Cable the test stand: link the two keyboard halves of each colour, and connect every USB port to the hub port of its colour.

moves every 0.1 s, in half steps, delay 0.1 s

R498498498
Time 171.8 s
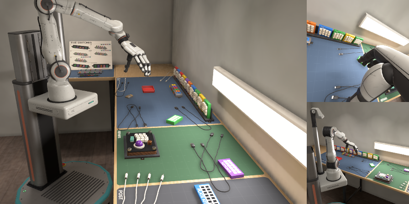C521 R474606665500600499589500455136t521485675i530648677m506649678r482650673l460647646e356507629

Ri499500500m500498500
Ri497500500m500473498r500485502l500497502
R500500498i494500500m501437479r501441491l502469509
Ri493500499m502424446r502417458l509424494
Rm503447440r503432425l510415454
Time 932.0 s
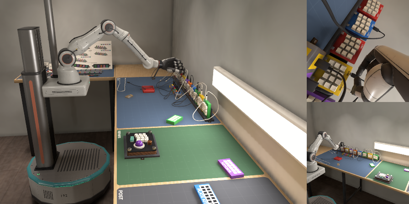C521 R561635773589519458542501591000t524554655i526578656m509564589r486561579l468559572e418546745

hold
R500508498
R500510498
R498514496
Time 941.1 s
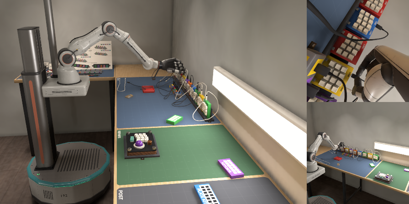C521 R561636773585517451550500587000t522553655i526578656m509564589r486561579l468559572e419550748

hold
R497518494
R497512494
R497508494
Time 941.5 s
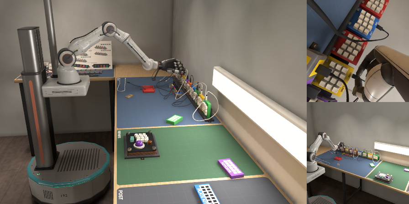C521 R561636773586516451550499587000t521553655i526578656m509564589r486561579l468559572e419550748

R498506496
hold
hold
R498502496
R498498496t506523486i504480487
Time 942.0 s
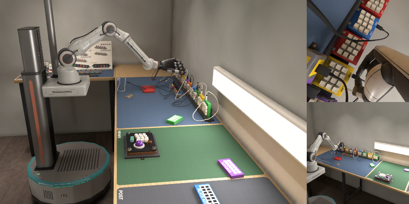C521 R561636773585517451550500587000t521553655i526578656m509564589r486561579l468559572e419550748

Rt502508496i501492496
R498498496t500499500i499500500
Rt500499500i500502500
Rt500498500i500503500
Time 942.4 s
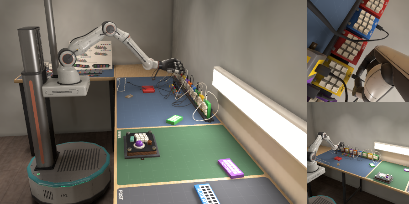C521 R561636773585517451550500587000t521552656i526578656m509564589r486561579l468559572e419549748

Rt500497500i500503500
Rt500496500i500503500
hold
R498494500
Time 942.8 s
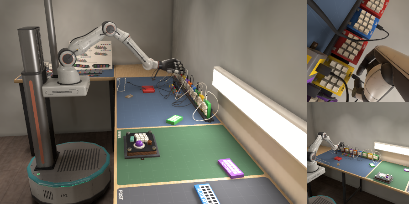C521 R561636773585517451550500587003t521549656i526582656m509564589r486561579l468559572e419549748

R498488498
R500482498
R502478496
R503478496m500500501r500500501l500500501
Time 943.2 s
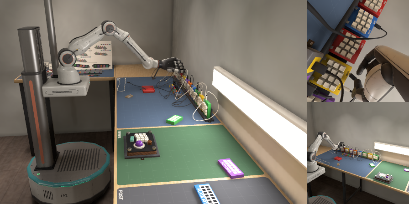C521 R561634773585516451550500587004t521548656i526582656m509564589r486561579l468559572e418548748

R505484495t501500499i499500500m500498507r500499502l500499502
R507490495t502501499m500499508r500497509l501497507
Rt502502500i499501501m500500508r500498506l501498505
Rt502502500i500501501m499501506r500496506l502498507
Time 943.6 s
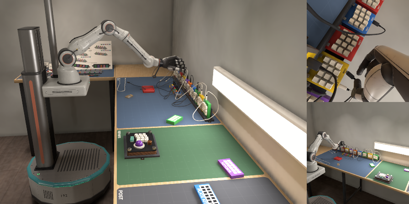C521 R563631772585517451550500587003t522548655i526583656m509562596r486559585l469557577e418547747

R498498498m499501505r500498505l501499506
Rm500500503r500498504l501499505
Rt501503500i500497500m500499505r500501505l501500503
Rt500505500i500495500
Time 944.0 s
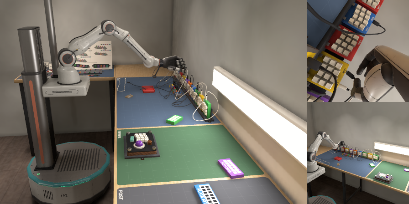C521 R563631772585517451550500587002t524550655i526584657m509563602r486556591l470555583e418547747

R496498500i500495500
R494500503t500504500i500495500
R494498503t501504500i501494500
R496498502i501494499
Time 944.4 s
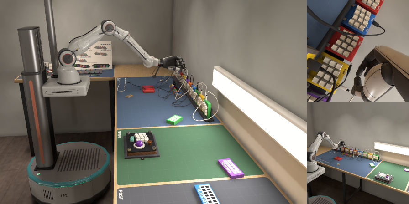C521 R562631773585517451550500587000t524555655i526578657m509562605r486557594l470556584e418547747

Rt500504499i500496499
R498498500t501507496i501492496m500500499r500500498l500500499
Rt500504498i501496498m500500495r500500496l501500496
Rt500502499i500497499r500500496
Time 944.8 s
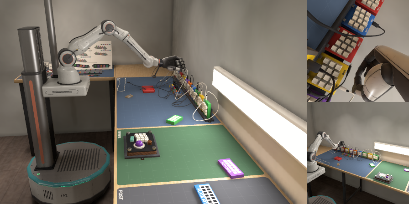C521 R562631774585517451550500587000t525558654i526574657m509562604r486557593l470556584e418547748

Rt500501499m500500495r500500496l501500496
R496496497i500498499r500500497
R481488496502498504500t500499499i500501499m500500499r500500499l500500499
R469480494505498505500t500494499i499507499m499500503r500500503l500500502
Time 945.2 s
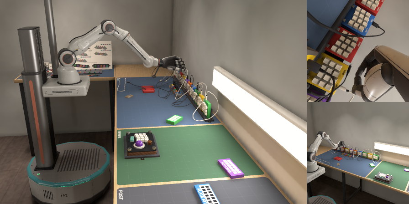C521 R561631773585517451550500587000t524557655i526574657m509562598r486557588l471556579e417547748

R469476492515500508500t500492500i499510500
R477482493526500515500i499509500m499500503r500500503l500500503
R485484494532500516500m500500503r499500503l500500503
R489486493532502516500m500500503
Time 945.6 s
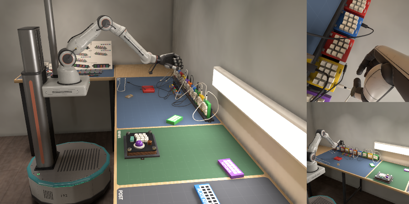C521 R556628773584530455549492587003t524549654i526584657m508562602r486556592l470556582e412539745

R491490493532502516500m500500503r500501502l500500502
R493490495532502516500
R495492495530504517500
R498492496530506517500
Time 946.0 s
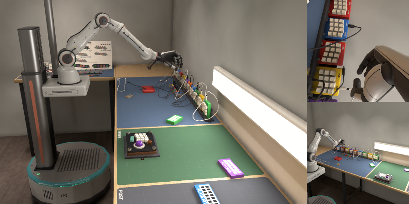C521 R554627772578550463553478582004t524548654i525586657m509562605r486557594l470556585e409535741

R500492498530506518500
R500492496530506518500
R502494496530508517500
R502496496528510519500
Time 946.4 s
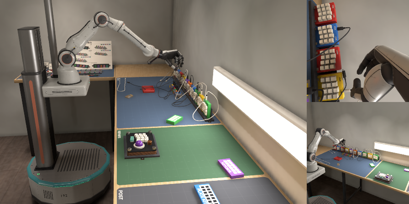C521 R553627772568568473561468573004t524548654i525586657m509562605r486557594l470556585e408533738

R502498498528510519500
R502496498528512517500
R503498496526514519500
R506498497526514519500
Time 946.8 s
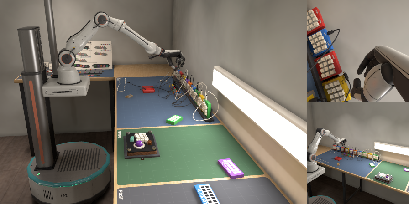C521 R554628773556581483572463559004t524548654i525586657m509562605r486557594l470556585e409533737

R506500497524516517500
R506500497524516517500
R506498499524518517500
R508502497522518517500
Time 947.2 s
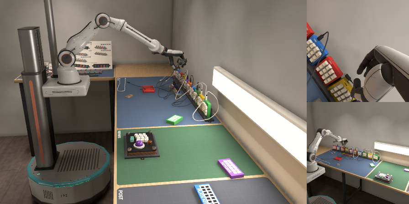C521 R555629773542591493583465543004t524548654i525586657m509562605r486557594l470556585e411535736

R508504497522520515500
R510504497520524516500
R512506499518524516500
R516508498518524514500
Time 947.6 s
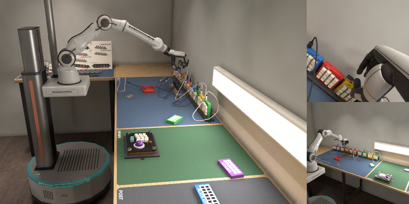C521 R556631773529596503593471523004t524548654i525586657m509562605r486557594l470556585e414538736

R522514497513518508500
R522518499508512503500
R514514500
hold
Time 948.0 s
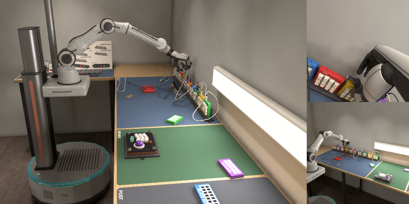C521 R560635774523597508597476508004t524548654i525586657m509562605r486557594l470556585e418544738

hold
hold
R505506495498498502500
R511514495498496504500
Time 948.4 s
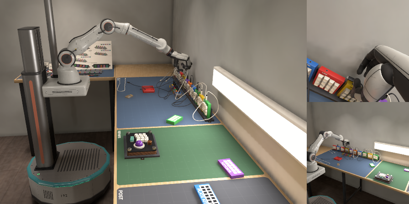C521 R561635774524597508597475509004t524548654i525586657m509562605r486557594l470556585e419544738

R511520495
R507518495500498502500
R503514496
R500516498i500499500
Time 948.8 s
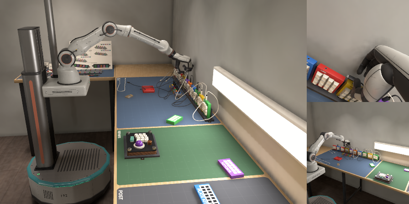C521 R563639773521597508597478511004t524548654i525586657m509562605r486557594l470556585e422549737

R498512500r499500500
R496512498
Ri500499500
Rr500499500
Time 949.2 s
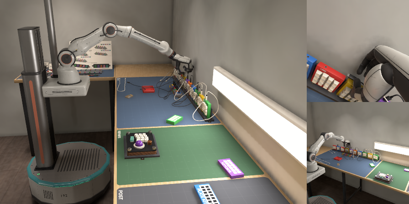C521 R564640772521597508597478511004t524549654i525586657m509562605r485558594l470556585e423550737

hold
hold
hold
R494502501
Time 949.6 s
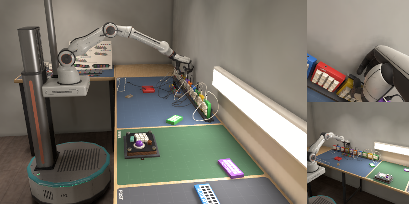C521 R564640772521597507597478512004t524549654i525586657m509562605r485557593l470556585e423550737

R494498501
R492496503r501499501
R492498503
R490500501
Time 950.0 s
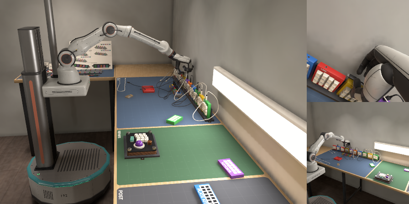C521 R563640773521597508597478511004t524549654i525586657m509562605r486557594l470556585e422550737

R488504501
R490510501
R494512501
R496510500
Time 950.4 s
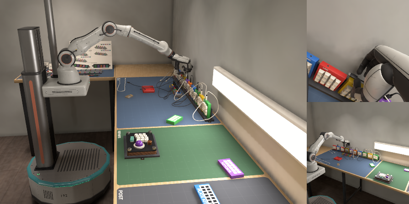C521 R562640773521597508597478511004t524549654i525586657m509562605r486557594l470556585e421548738

R496508500r499500500
hold
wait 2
R494504499
R494502499t500502500i500497499
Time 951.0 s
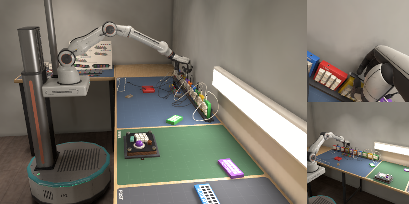C521 R562641773521597507597478511004t524549654i525586657m509562605r485557594l470556585e422549738

Rt500504500i500495500
R496502498t500504500i500495500
Rt500504500i500495500
Rt500503500i501494499
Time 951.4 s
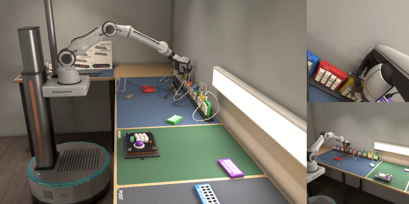C521 R562641773521597508597478511000t524552654i526582657m509562605r485557594l470556585e421548738

Rt500503500
Rt500500499i500497498
Rt501504498i501495497m500500498r500500497l501500498
Rt501507496i501492496m500500495r500500496l501500496
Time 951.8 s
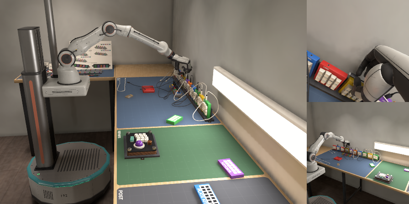C521 R562641773521597508597478511000t524553655i526580658m509561605r485557594l470556585e421548738

Rr500500496
R496502498m500500495r500500496l501501496
Rm500500496r500501496l501501496
Rm500500496r500501496
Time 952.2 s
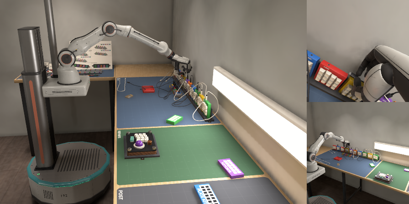C521 R561641773521597508597478511000t524553655i526579657m509562600r486557589l470556581e421548738

Rm500500496r500501496l500501497
Rm500500496r500501496l500501497
Rm500500496r500501496l500501497
Rm500501496r500501496l500501497
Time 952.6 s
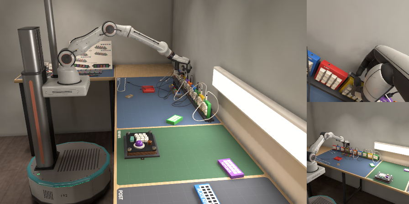C521 R561641773521597508597478511000t524553655i526579657m509562594r486558584l470558576e421548738

Rt501510496i502490495r500501497
R496498498t502516492i503484491m500501500r500502499
R494496499t503522488i505478486m500501500
R494494499t503522488r499501499
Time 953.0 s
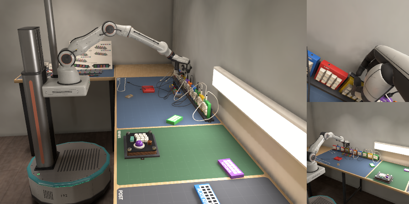C521 R561641773521597508597478511000t525553655i526579658m509563590r486559581l469559573e421548738

R496494498m500501499r499501498l500500499
Rt503523488
R498496498m500500499
hold
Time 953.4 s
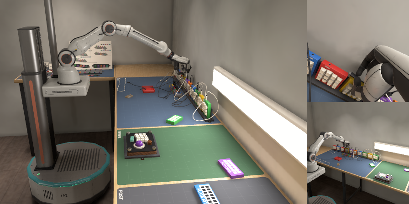C521 R560641773521597508597478511000t525553655i526580658m509564590r485561580l469559572e421547738

hold
R502498498499500510500t503521488i505478486
R502498498497500523500t502517491i504482489
R502500500497500527500t501515492i503484491
R502502500497500525500t501513493i503486492
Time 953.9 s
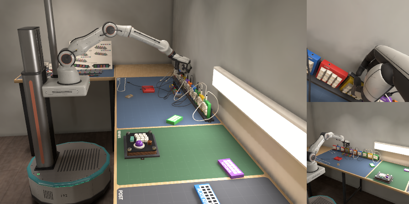C521 R560641773513599507598486511000t525553655i526580658m509564589r485561580l468559572e423551738

R500500500498500514500t501510495i502489494m500499503r500499502l501499502
Rt500503498i501497497m500498510r500499505l501499505
Rt500498499i500502498m500500510r501496510l502496508
R496500498500500500500t500497500i500503499m500500506r500497511l501498509
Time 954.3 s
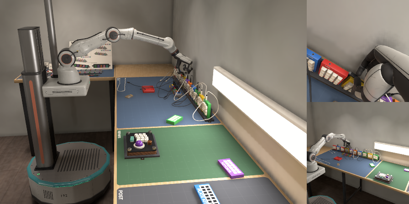C521 R560641773502600505599498511000t525553655i526580658m509562593r486560582l469558575e427558738

Rt500497500m500500503
R498500498502500500500m500500503r500500505l500500503
R500502496510500501500m500500503r500500504l501500502
R499504492516500502500m500500503r500501504
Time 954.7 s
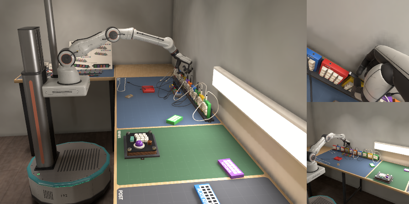C521 R560641773502600505599498511000t524551654i526583657m509562601r486557593l469556583e427558738

R499506492519500504500m500500503
R499508494516500502500t500501500m500500503
hold
hold
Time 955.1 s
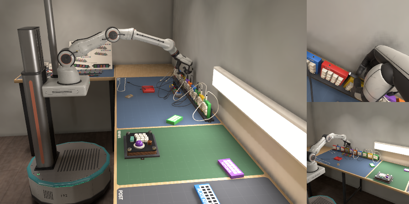C521 R560642773501599516599498511001t524550654i526583657m509562605r486557594l470556585e427558736

R500510496504500503500
hold
hold
R496504498496498500500
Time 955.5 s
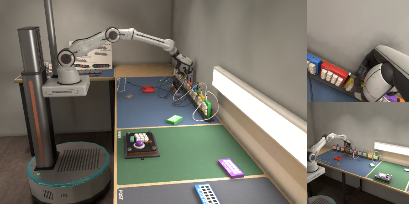C521 R560642773500599517599498510000t524551654i526583657m509562605r486557594l470556585e427558735

R496502500488498499500
R496502502482500498500
R498502500478500499500
R498502500480500498500
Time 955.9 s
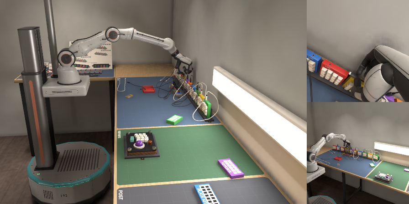C521 R560642773502600508599498511000t524551654i526583657m509562605r486557595l470556585e427558738

R500504500486500500500r499500501
R500504500492500499500r499500500
R498502500
Rr500500499
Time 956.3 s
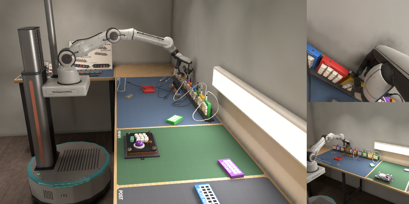C521 R560643772502600496599498511000t524551654i526583657m509562605r485557596l470556585e427560741

hold
R498500498t500499501r500500499
Rr500500499
Rt500502501i500497500
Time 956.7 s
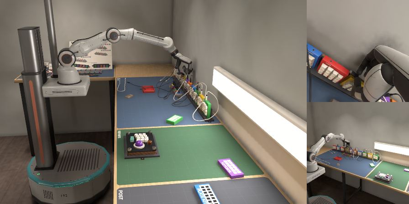C521 R560643772503600496599498511000t524551654i526583657m509562605r485557595l470556585e427560741

Rt500504501i500495500
Rt500500501i500498500
Rt501502499i501497498m500500499r500500498l500500499
Rt501504498i501495497m500500496r500500496l500500497
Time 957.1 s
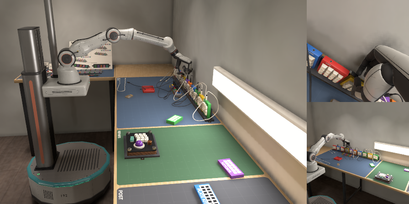C521 R560643773503600496599498511000t524553655i526582658m509562605r485557595l470556585e427560741

Rm500499495r500500496l500500496
Rm500500495r500500496l501501496
Rm500500496r500500496l501501497
Rm500501497r500501496l501501497
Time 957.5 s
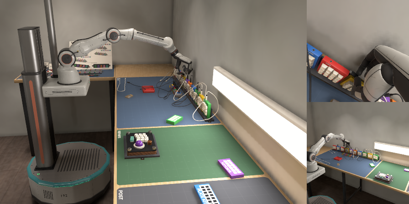C521 R560643773503600496599498511000t524553654i526581657m509562600r486557589l470556580e427560741

Rm500501497
hold
Rr500501499
R498494498m500499501r500501500l500500501
R498486498m500499502r500501501l500499502
